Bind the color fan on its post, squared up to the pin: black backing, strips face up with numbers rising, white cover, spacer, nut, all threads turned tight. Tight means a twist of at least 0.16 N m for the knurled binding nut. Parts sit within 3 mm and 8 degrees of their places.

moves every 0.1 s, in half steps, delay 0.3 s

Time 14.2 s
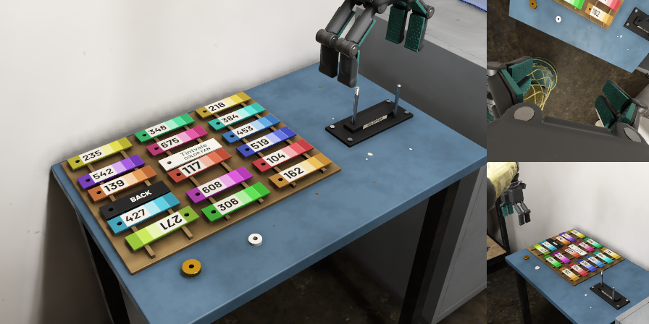C540 R536593402500600501577500563112e655517394

hold
B505500504
B518500513
R495502502 B533501524
B540501530
B539501527
B529501520
B513500510
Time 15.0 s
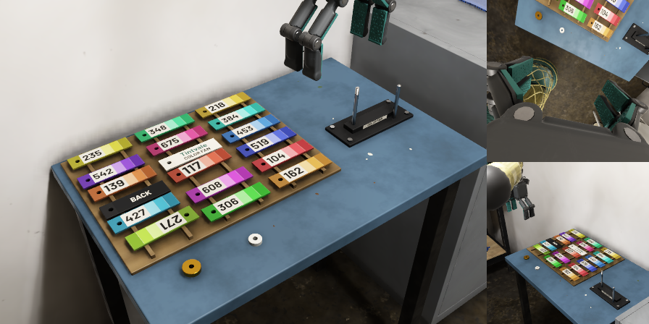C540 R521593407499600501574500568112e644517403

hold
hold
R500500500
hold
hold
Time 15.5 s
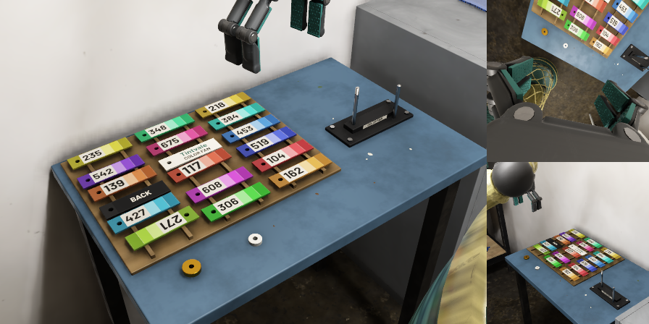C540 R507593412500600501570500571112e626517417

hold
R485514503500504500460
R464534513500510500460
R447554520500528500460
R438564524500544500460e419486517
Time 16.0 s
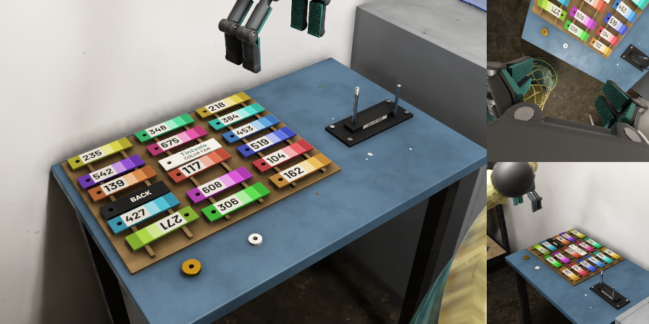C540 R507594412499600501571500571112e626517417

R433568526500554500460e409490519
R429572529500558500460e403488513
R427572528502558501469e401492513
R428572526502558501500
R430572527501558503500
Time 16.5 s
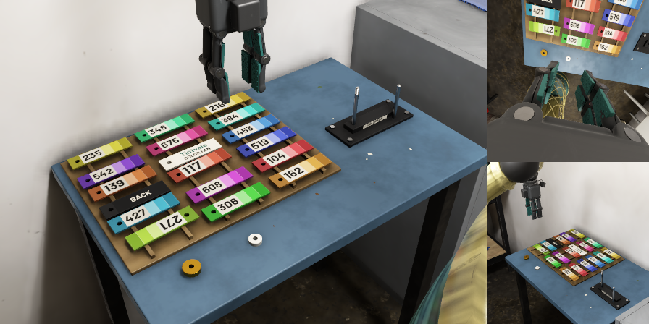C540 R491610419500600500591500541031e607514420

R430572527501560503500e402510506
R429570529502560501500e402516506
R429570529502558501500e401522505
R429572529502558501500e402524502
R430572527502560501500e402528499
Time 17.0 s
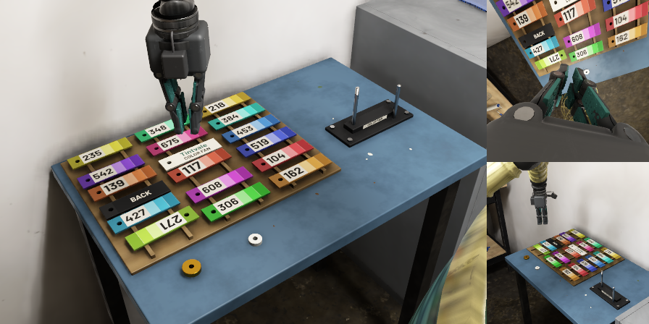C540 R471631427501600500599499487012e579513423

R430572527501560503500e405534496
R433574526501558503500e408540496
R440580525502554501500e412546496
R449582521502548501500e421550496
R466574514502532501500e443546498
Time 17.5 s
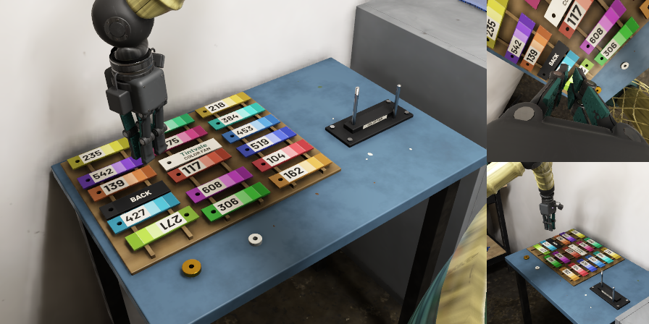C540 R452651434501600499577499436012e551521423

R483558507502514501500e466536501
R493534501501504503500
R498516499
R500506500
hold
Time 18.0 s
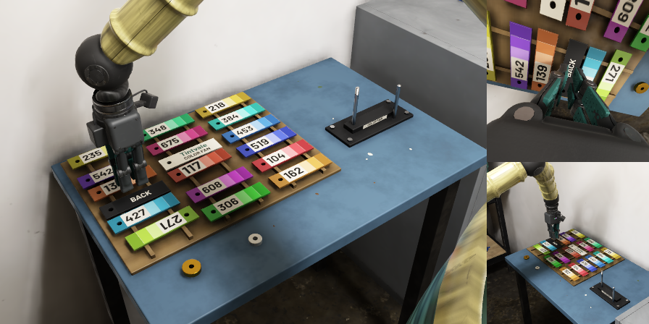C540 R442670438501600499555499416012e533534423

R500502500
hold
hold
hold
R502514496
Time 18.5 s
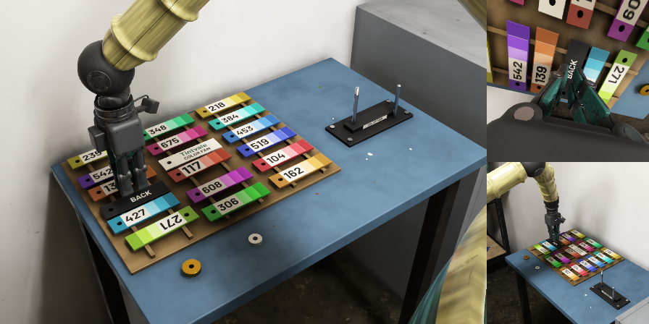C540 R442672438500600500555500416012e532535423

R504530493
R504530493
R499518497
R498510499
R500506500
R499504502
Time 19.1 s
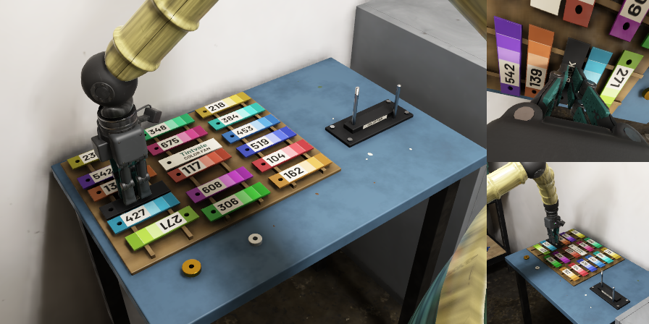C540 R443677437500600500555500416012e530537423

R496504507e500510504
R494504508e500512504
R495504506e500510504
R498500504e501504503
R499496502500500500528e502500501
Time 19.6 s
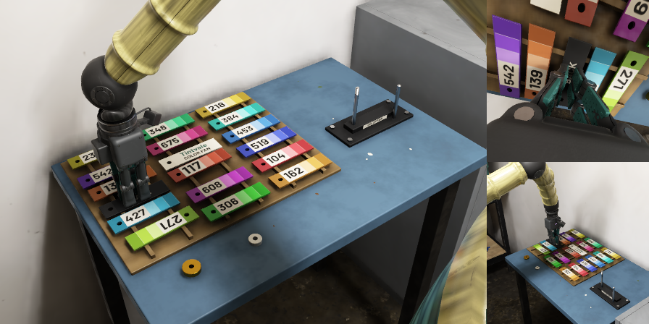C540 R442678438500600500555500416012e529539423

R500488500
R500482500
R500484500
R499490497
hold
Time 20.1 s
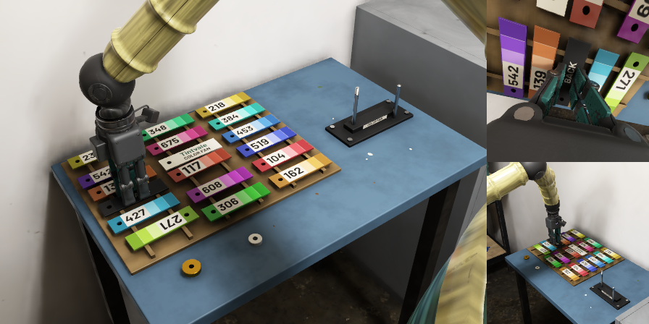C540 R442677439500600500555500416030e530539424

R500498500
hold
hold
hold
hold
R501494498500500500473
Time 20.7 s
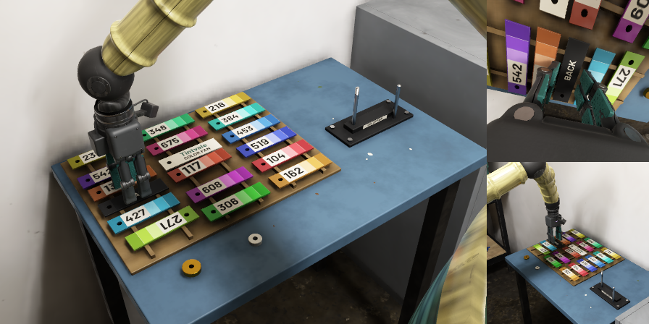C540 R442675439500600500555500416040e530537423

R501488498
R501486498
R501488498
R501494498500498500500
R501498498
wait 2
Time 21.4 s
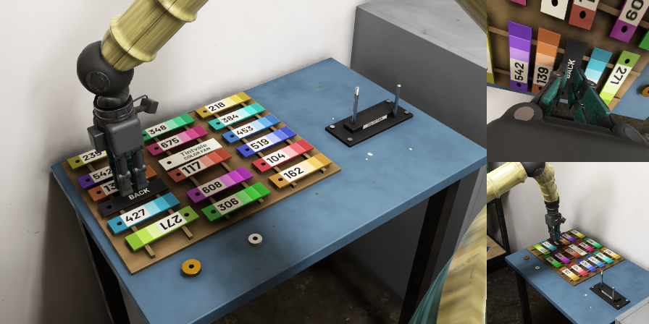C540 R442672439500600500555500416013e531535423

R500514500
R500526500e493520505
R500526500500498500500e495522506
R500516500e495512502
R499510497e496506500
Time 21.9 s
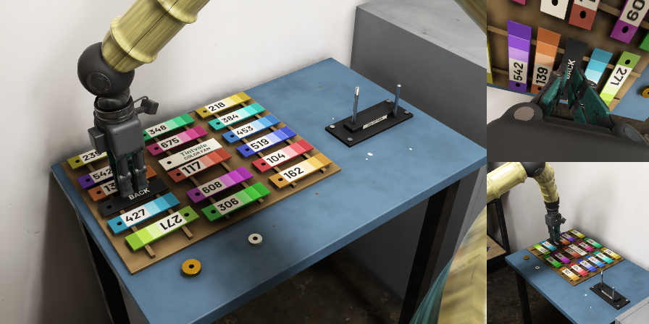C540 R442674439500600500555500417013e531536423

R499506497e497504501
R501504498e497504501
R501502498
R502500496
R503498495
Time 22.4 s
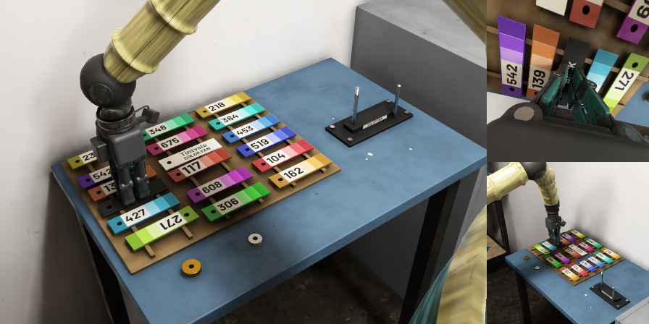C540 R442678439500600500556500417013e530539424

R502496496
R501492498500500500527
R500486500
R500482500
R498486499
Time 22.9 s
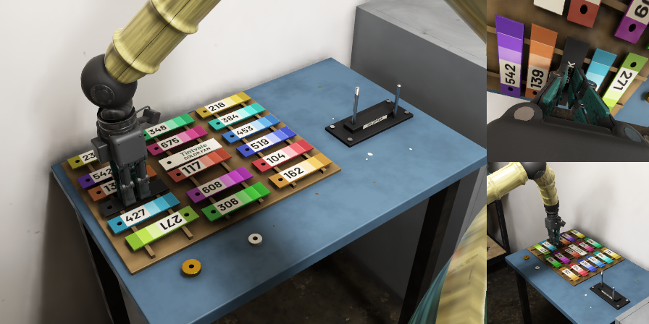C540 R442677438500600500556500417013e530539424

R498490499
hold
hold
hold
R502480496500500500473e509490500
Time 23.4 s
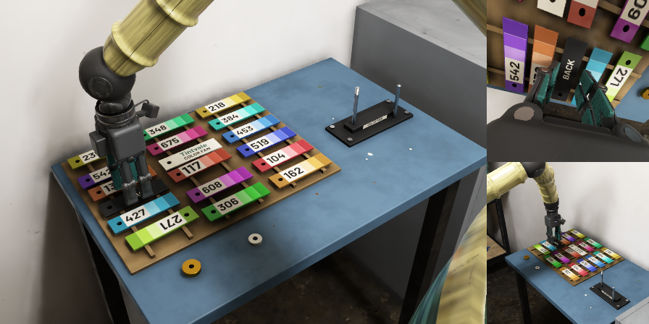C540 R442674438500600500556500417040e531536423

R505464491e517476497
R515464476e516468495
R523480460e513468491
R524500458501502498500e505478491
R520514465
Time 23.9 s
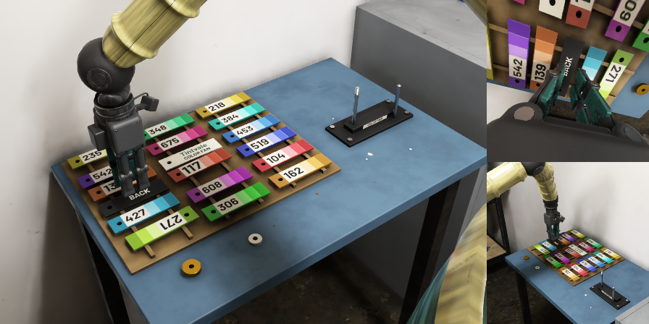C540 R443669437500600500556500417012e533534423

R510516480
R505512491
R501506498
hold
hold
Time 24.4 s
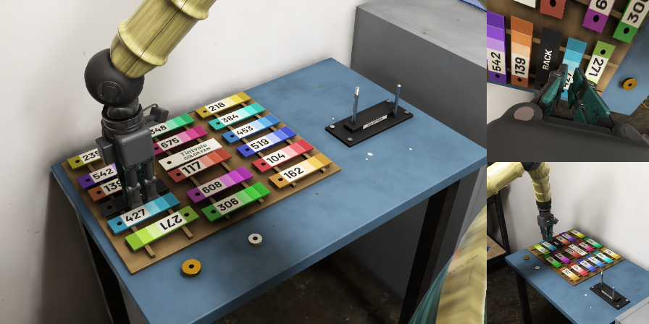C540 R448670428500600501556500417013e534528421

hold
hold
hold
R498500499
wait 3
R500518500
R498534499500498500500
R498532499
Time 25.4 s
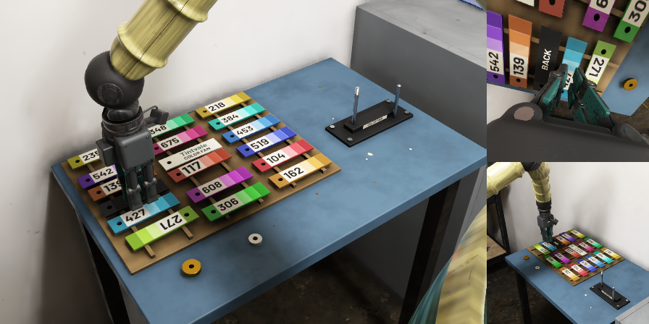C540 R448671428501600500556500417013e533529421

R500520500
R503510499
R501506498
Re504506505
R501502498
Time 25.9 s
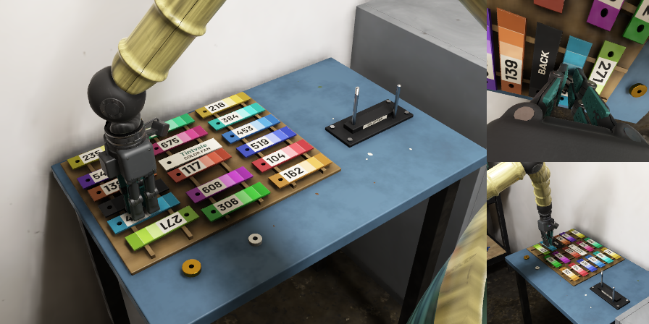C540 R448678428501600500556500417013e530532421

R502502496
R503500495
R502498496
R499494502500500500527
R493486514
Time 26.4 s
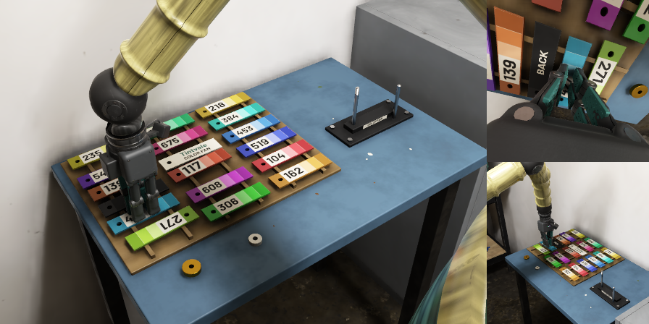C540 R448678428500600500556500417013e531533422

R485482524
R479486532500502500500
R477492536
R479496532e500520509
R483498525
